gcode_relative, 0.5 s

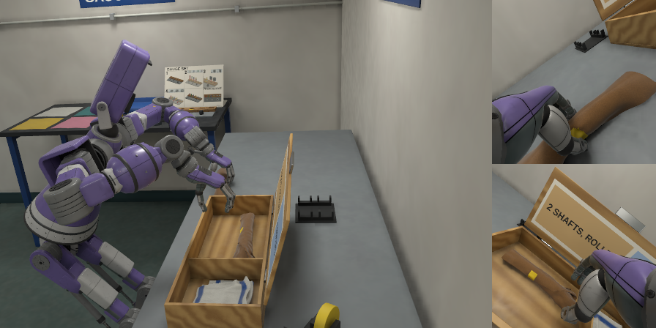R 509 -270 1033, 5 0 -100, 100 8 5, 52, tips 15 13 124, 21 80 125, 4 80 126, -12 80 122. L 444 253 875, 0 -5 -100, -100 8 -1, 30, tips 17 -18 125, 22 -64 127, 4 -61 126, -13 -59 123. Base. Camera 745 -1437 1628, -11 92 -37, 99 9 -6

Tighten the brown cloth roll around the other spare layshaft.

T1 G91 G1 X0.0 Y0.0 Z0.0 A0.0 B0.0 C0.0 S51.6
T2 G91 G1 X-0.2 Y-0.5 Z7.4 A0.0 B0.0 C0.0 S14.9
T2 M100 (middle) -0.1 1.5 -0.1
